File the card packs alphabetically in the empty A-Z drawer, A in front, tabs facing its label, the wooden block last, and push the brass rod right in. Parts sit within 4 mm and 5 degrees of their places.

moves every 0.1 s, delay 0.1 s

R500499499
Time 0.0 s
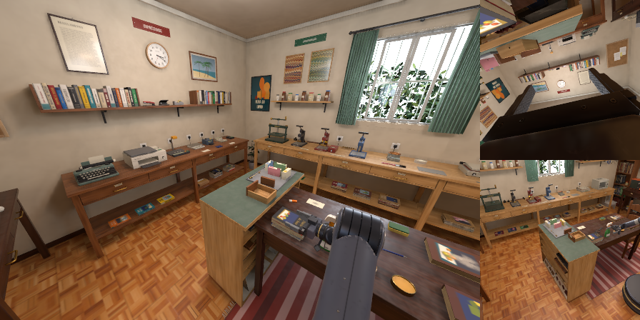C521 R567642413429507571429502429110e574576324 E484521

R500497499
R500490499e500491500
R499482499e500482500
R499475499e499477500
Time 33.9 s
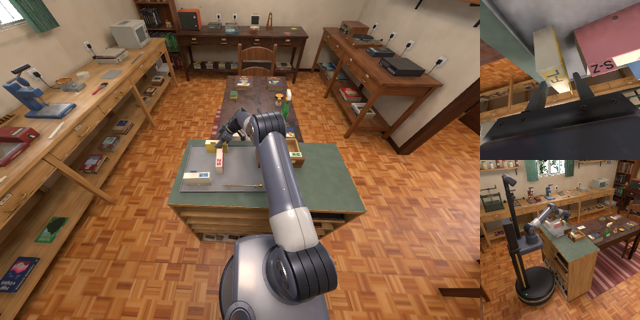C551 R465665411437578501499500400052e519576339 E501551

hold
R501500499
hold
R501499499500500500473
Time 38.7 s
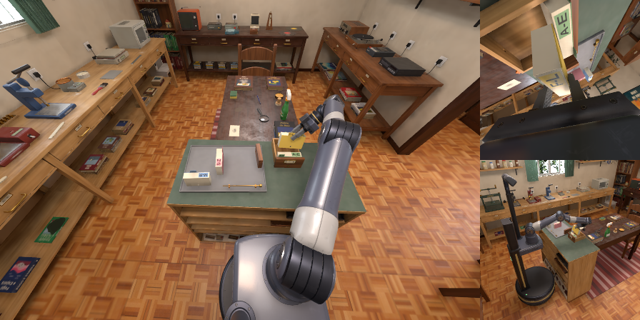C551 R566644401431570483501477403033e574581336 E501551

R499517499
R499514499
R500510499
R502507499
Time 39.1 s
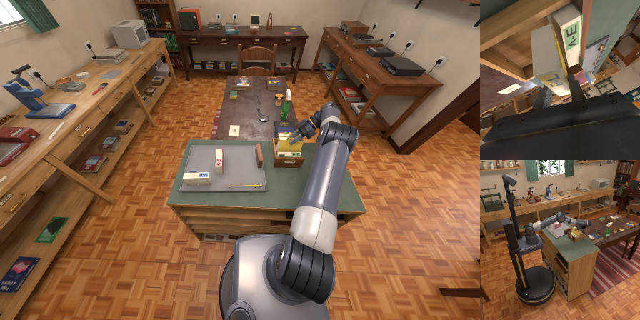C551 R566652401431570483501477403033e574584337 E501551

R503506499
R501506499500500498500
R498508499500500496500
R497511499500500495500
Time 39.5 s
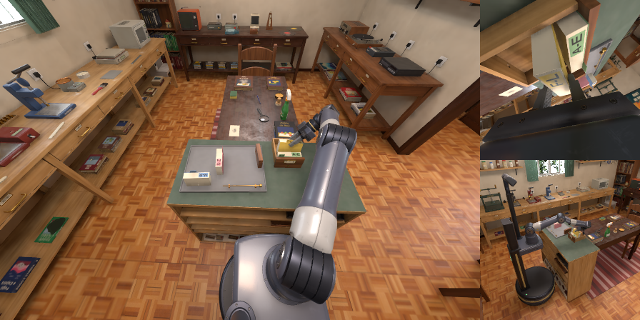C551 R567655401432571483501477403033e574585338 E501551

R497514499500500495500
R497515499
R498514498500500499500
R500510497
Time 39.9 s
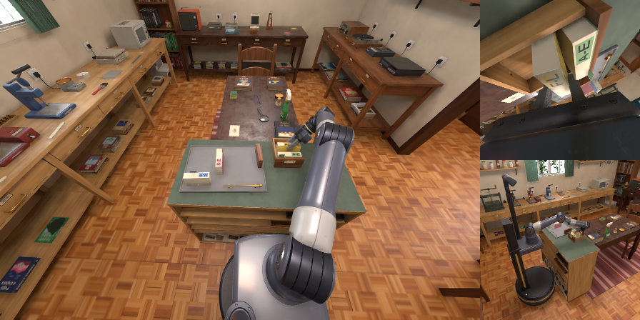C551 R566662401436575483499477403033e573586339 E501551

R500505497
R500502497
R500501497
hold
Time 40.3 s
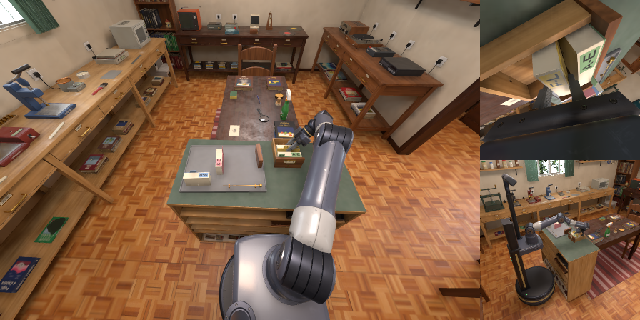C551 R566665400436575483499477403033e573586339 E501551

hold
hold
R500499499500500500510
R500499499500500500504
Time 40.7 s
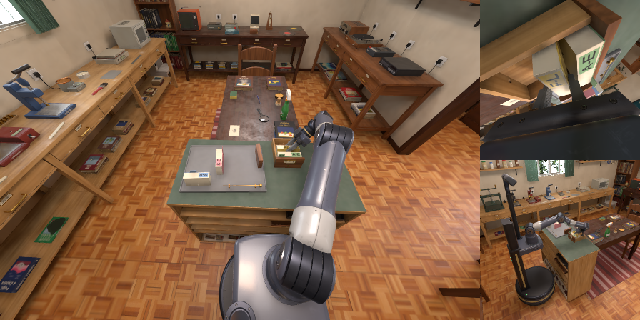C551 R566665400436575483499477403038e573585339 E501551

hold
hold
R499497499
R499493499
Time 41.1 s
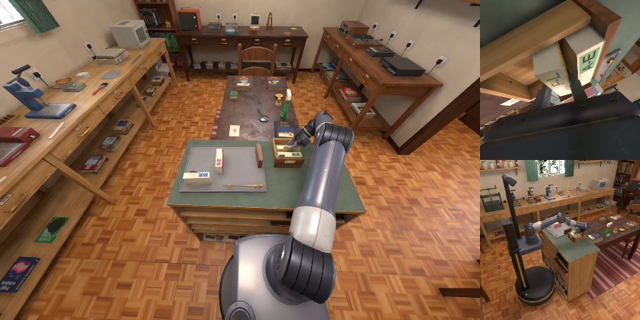C551 R566665400436575483499477403037e573585339 E501551

R500486497
R500479494
R498471491500498499500
R493464490501494498500
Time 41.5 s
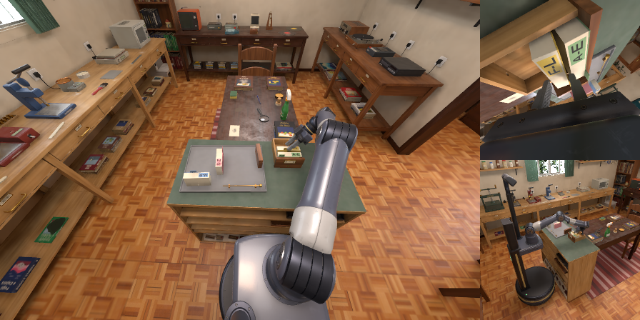C551 R565656398437575482500477403037e572578336 E501551

R487467488501487495515
R481479487502480492500
R477489486503476491500
R476494485504475491500
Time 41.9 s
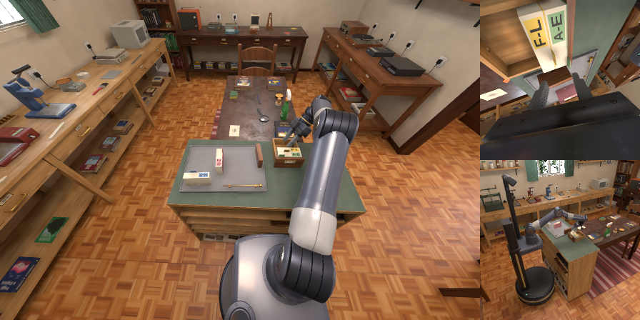C551 R558646393451582470524479405052e563568334 E501551

R476497485504475492500
R476498487505475492500
R476499488506475492500
R476499488507475493500
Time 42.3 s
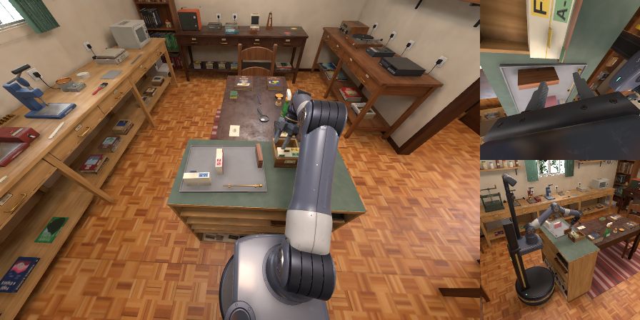C551 R547645387475589462556481419052e550559332 E501551

R476500488508475493500
R476499489508475494500
R476499490508475495500
R476500490509475496500
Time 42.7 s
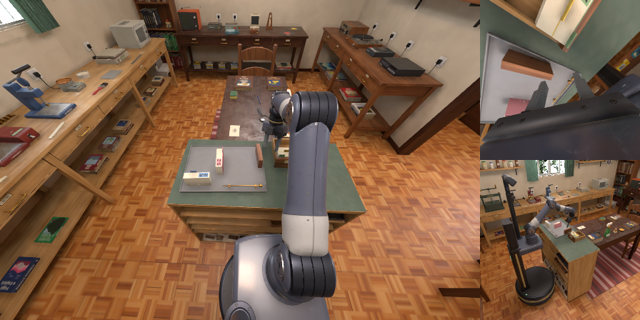C551 R537646383498595468581484444052e539551326 E501551

R475500490510475497500
R474499490510475498500
R473499491510475499500
R474499491510476500500
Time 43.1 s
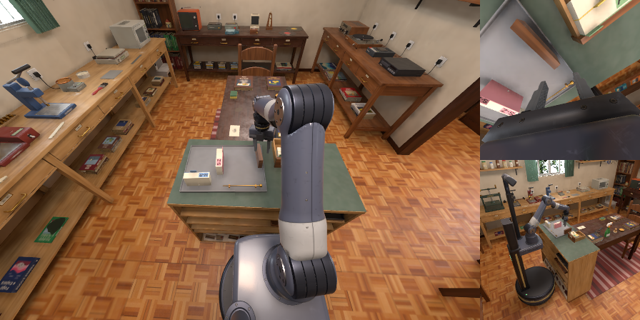C551 R525646379510598485596487477052e530543317 E501551

R473499491510476501500
R472499491510475501500
R471499491509475502500
R471498490509476503500
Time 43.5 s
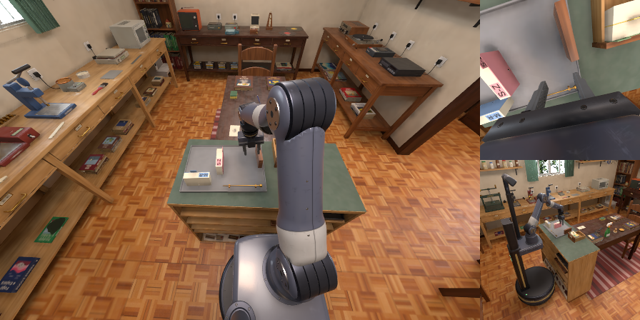C551 R512646376510599503599489513052e525537308 E501551

R470498490509476504500
R469499490509475505500
R469499489508475506500
R469498489507475507500
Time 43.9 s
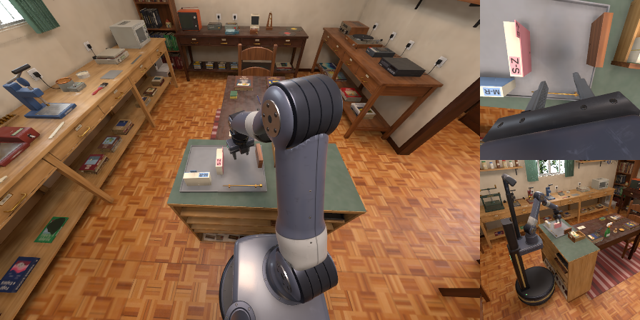C551 R499646371499598519587492548052e523533300 E501551

R468498489507475507500
R467499488506476508500
R467499487505476509500
R467499487505475509500
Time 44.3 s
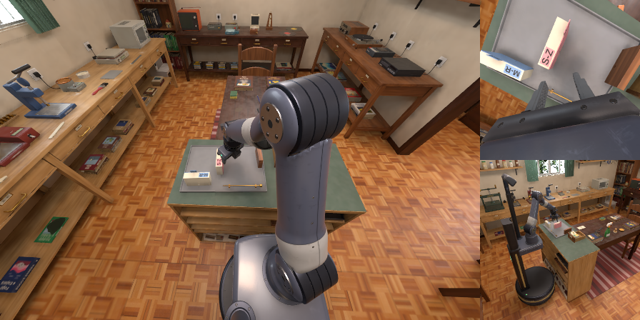C551 R484645366479595523564495576052e522531296 E501551

R467500487504475509500
R466502486503475510500
R467503486502475510500
R468504486502475510500
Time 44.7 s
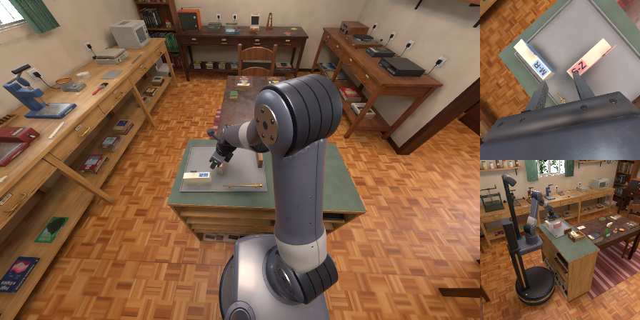C551 R469646360459590516532498595052e520532298 E501551

R469507487501476510500
R472511488499478509500
R478512491499483507500
R487510494499489505500
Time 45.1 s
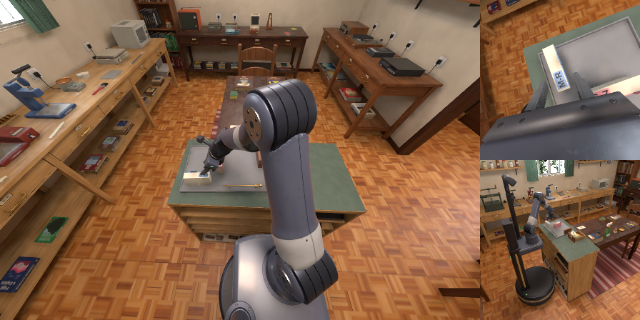C551 R456651355445583501501500600052e515538305 E501551

R494506497500494503500
hold
hold
hold
hold
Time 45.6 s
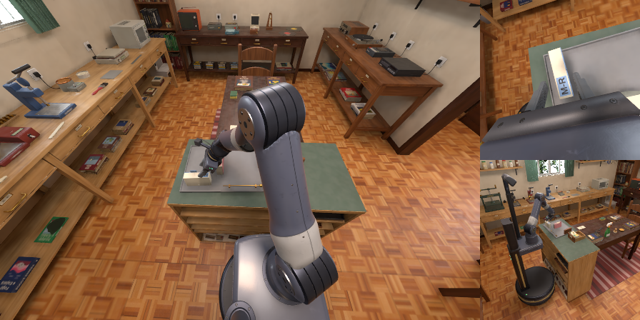C551 R455653355443582498495500600052e514540307 E501551

hold
R502500499
R503500499
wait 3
R498505500
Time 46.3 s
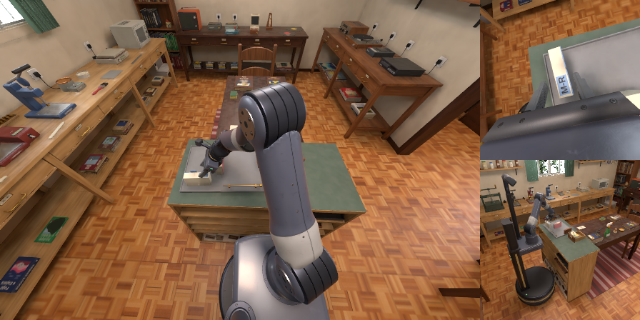C551 R455653355443582498495500600052e514540307 E501551

R495512500500499500500
R491518499
R487520499
R487518499500500500500
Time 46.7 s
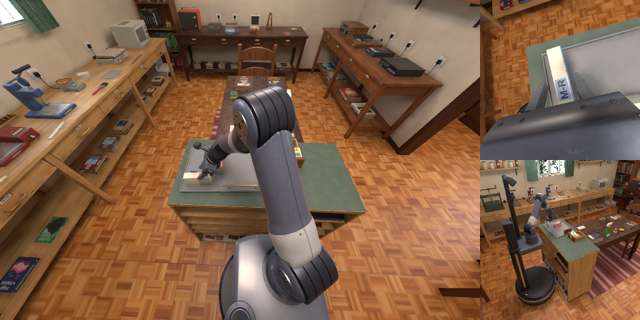C551 R451660355443582497494500600052e510544311 E501551

R490515499
R494509499
R497504499
R499501499
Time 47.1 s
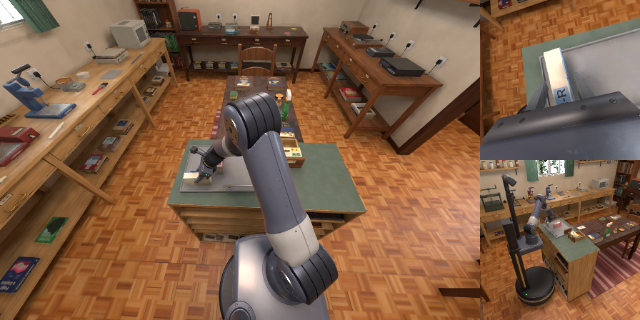C551 R447665355443582497494500600052e507548314 E501551

R501500499
hold
R501499499500500500473
hold
hold
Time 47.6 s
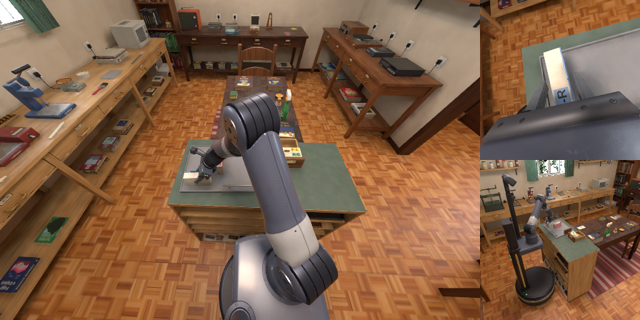C551 R447665355443582497494500600043e506548314 E501551

hold
hold
hold
hold
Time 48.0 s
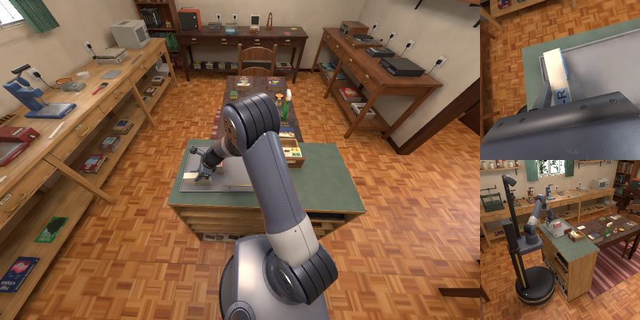C551 R447665355443582497494500600033e506548314 E501551

R501499499500500501490
hold
hold
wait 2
R501493499500500500500
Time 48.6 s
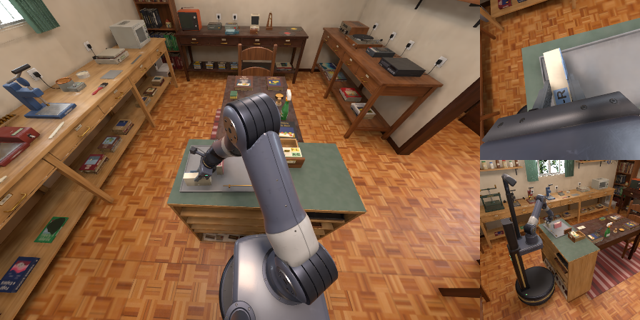C551 R447665355443582497494500600033e506548314 E501551

R502484500500501500500
R506468502500504500500
R511455505501509500500
R518452510502515500500
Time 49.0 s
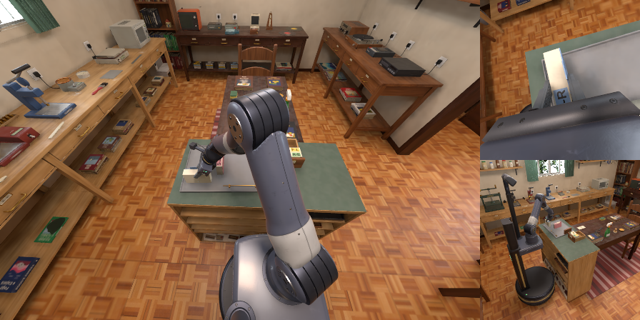C551 R450653356443582501501500600033e511540306 E501551

R524459514501519500500
R529469517501522500500
R532479518502525499500
R534487518502526499500
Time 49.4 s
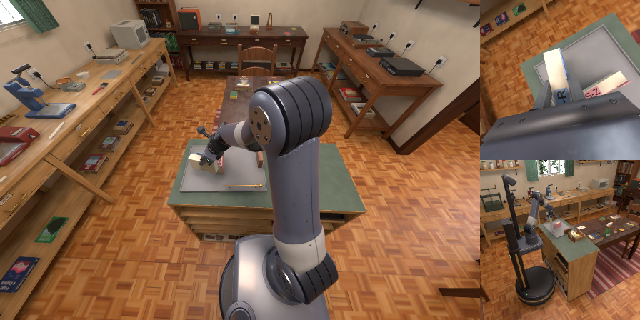C551 R461639363448583521534497594033e520532296 E501551

R535491518501526499500
R535495519501525499500
R536496519501526498500
R536498518501526498500
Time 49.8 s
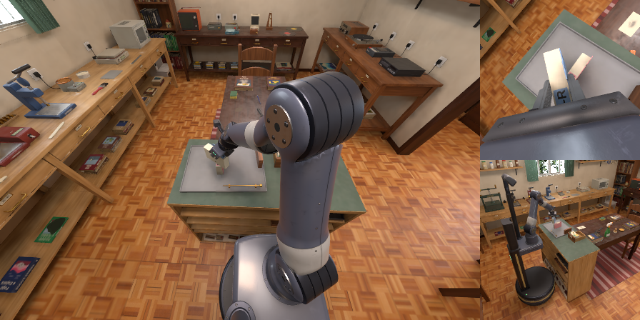C551 R476637372462583540567495574033e524529292 E501551

R537498518501526498500
R537499517501526498500
R537500517501525498500
R537500517500525498500
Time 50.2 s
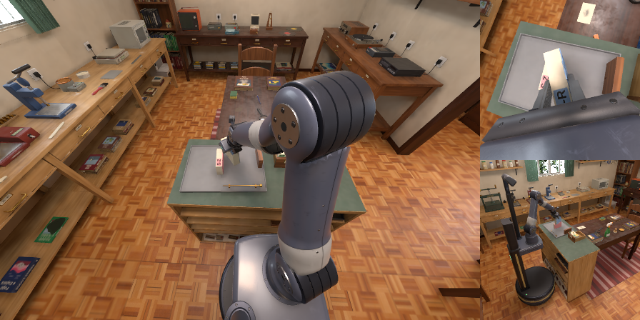C551 R492636379483584552590492543033e526528292 E501551

R539499517500526498500
R539499516500526498500
R538499516500526498500
R538500516499526497500
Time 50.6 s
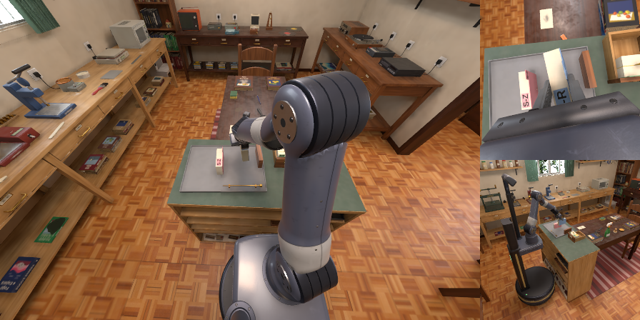C551 R509636387507584554599489505033e526530296 E501551

R538500515499526497500
R539500514499526498500
R539499514499526498500
R539500514499525498500
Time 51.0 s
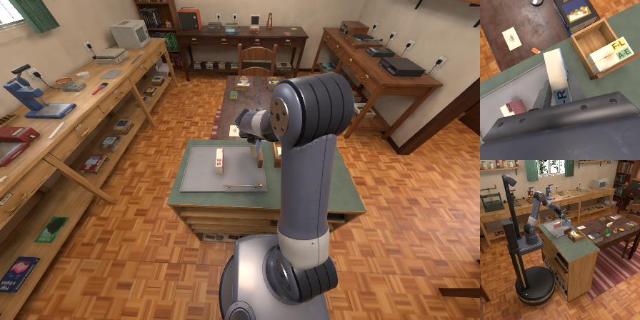C551 R525636393529584545593486466033e527534303 E501551

R538500514499525498500
R538499513499525498500
R538499512499525499500
R538500513498526499500
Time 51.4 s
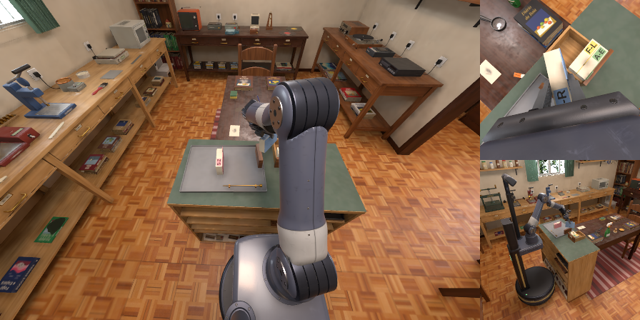C551 R542636399546584529573483434033e529540313 E501551

R537500513498526499500
R536500512499525499500
R535499511499525499500
R533500510498525500500
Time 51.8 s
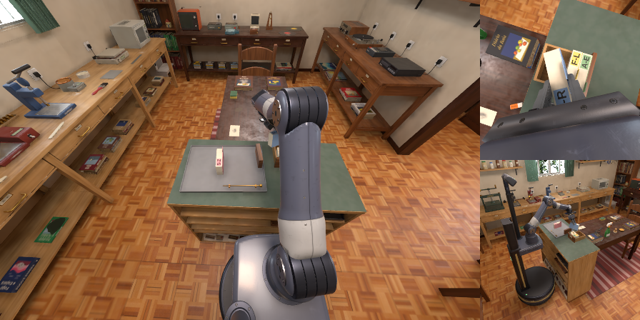C551 R558637405554584506541480411033e533551325 E501551

R532501510498524500500
R528502509499522500500
R521503506499520500500
R513503503499514500500
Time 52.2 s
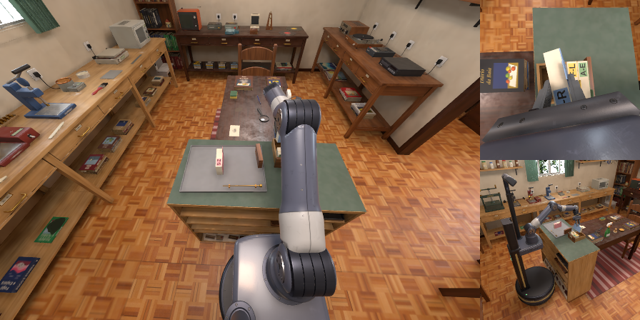C551 R569638409552584485509477403033e539565336 E501551

R506502501499508500500
R502500499500503499500
R501500499
hold
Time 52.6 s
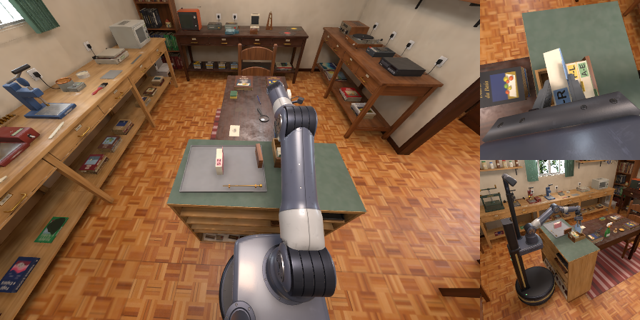C551 R571639410551584481502477403033e540569338 E501551

hold
R500503498
R500507497500501500500
R499513498
R499519499
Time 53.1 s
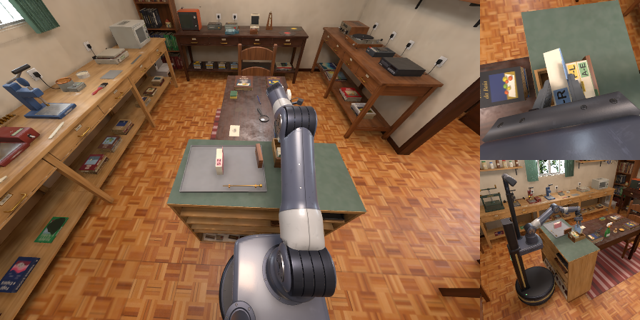C551 R571642409551584480501477403033e540570339 E501551

R500520498
R500517498
R500513499
R501510499
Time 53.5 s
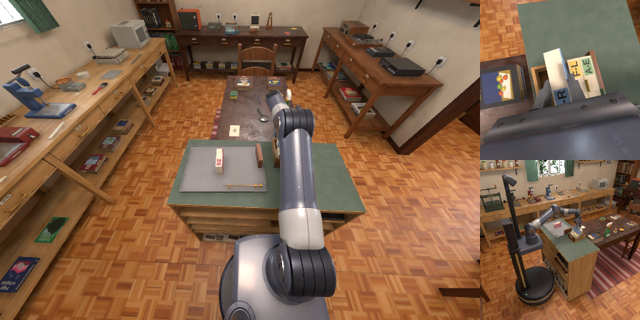C551 R571650409551584480501477403033e540573340 E501551

R502508499
R503506499
R501506499500500498500
R500507499500500496500
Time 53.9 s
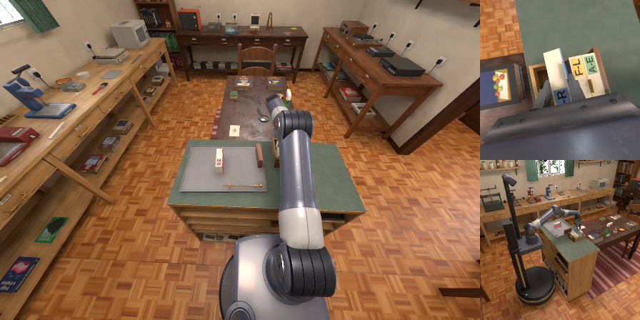C551 R571654409551584480501477403033e540575341 E501551

R498511499500500495500
R498514499500500495500
R498515499
R499514499500500499500
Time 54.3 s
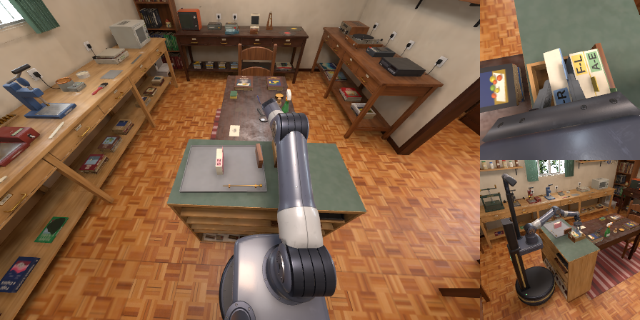C551 R570660409557580480499476403033e538579343 E501551

R500510497
R500505497
R500502497
hold
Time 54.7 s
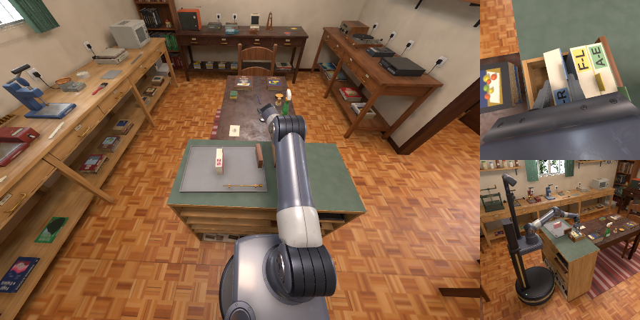C551 R570664409557579480499476403033e538580343 E501551

hold
hold
hold
R500500498500500500510
R500500498500500500504
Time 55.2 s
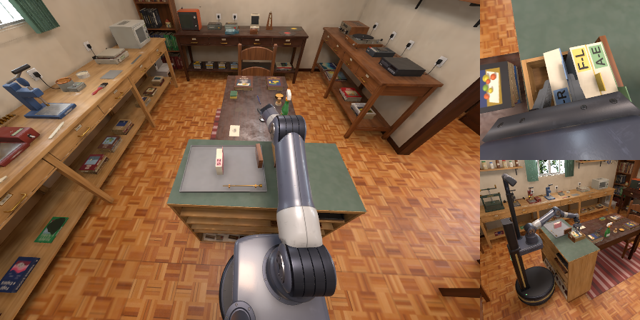C551 R570665408557580480499477403038e538580343 E501551

R501499499
R501495499
R501489499
R501481496
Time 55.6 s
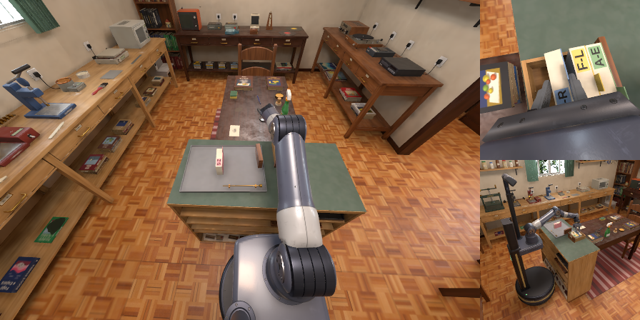C551 R570663408557579480499476403037e538579343 E501551

R500473493
R495465491501497500500
R487461489501493499515
R474470486502486499500
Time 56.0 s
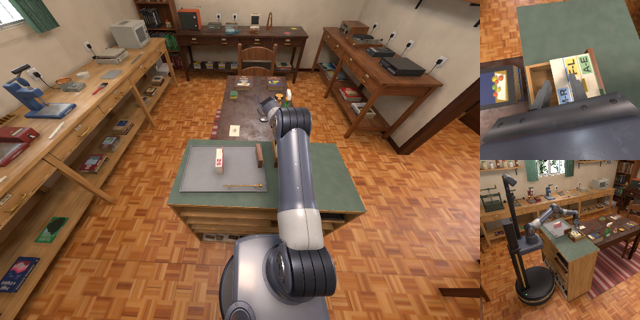C551 R567648405559579484504478403042e536566337 E501551

R462484484503480499500
R456492482503477499500
R455496482503477499500
R455498482504477499500
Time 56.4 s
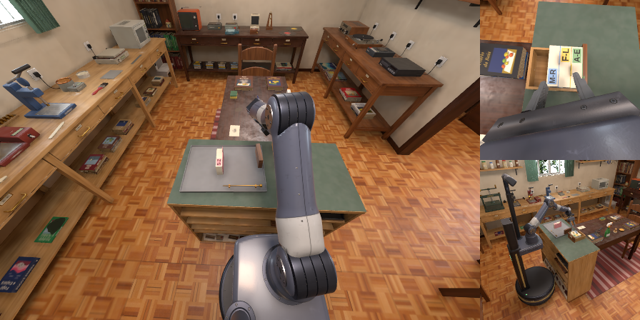C551 R549644398561579508536482408052e527550324 E501551

R455499481504477500500
R454500481503477501500
R454500481503477501500
R453500481504477501500
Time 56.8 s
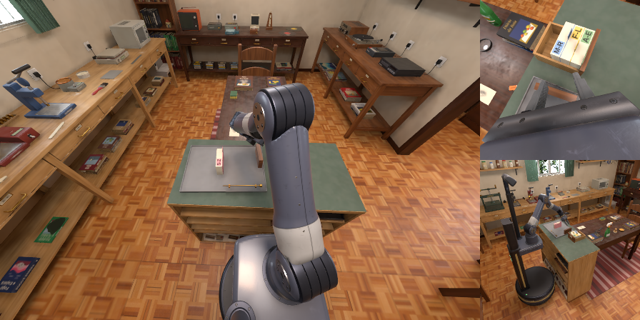C551 R529644390554577533566486426052e519541312 E501551

R452500480504477502500
R452500480503478502500
R452500480503478502500
R451500480503478502500
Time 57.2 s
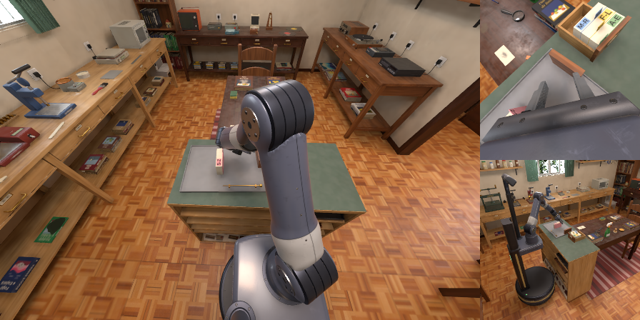C551 R507644382537576554587492452052e514536301 E501551

R451501480503478502500
R450503481503477503500
R452506483502478503500
R458511489502479503500
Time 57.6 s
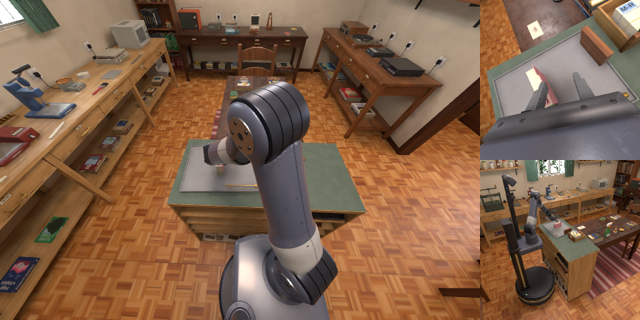C551 R485646374513574566599496484052e509534295 E501551

R466516495502481503500
R478516500501487502500
R492511504500494501500
R499506503
